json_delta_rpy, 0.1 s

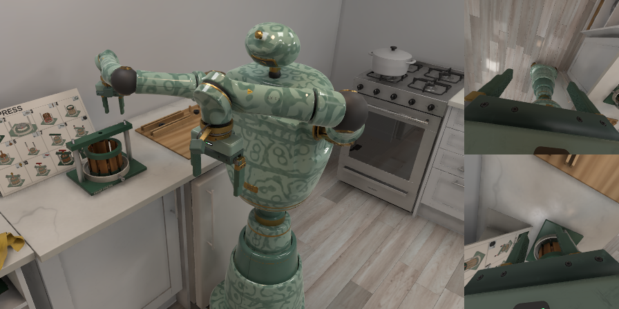R 184 -676 191, 0 0 -100, -54 84 0, 54. L 505 144 379, 0 0 -100, 0 -100 0, 110. Base. Camera 1067 614 894, -68 -52 -52, -61 79 2

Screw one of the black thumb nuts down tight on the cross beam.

{"right": {"position": {"x": -18.9, "y": -6.2, "z": -5.4}, "rotation": {"roll": 0.0, "pitch": -0.4, "yaw": 4.2}}}
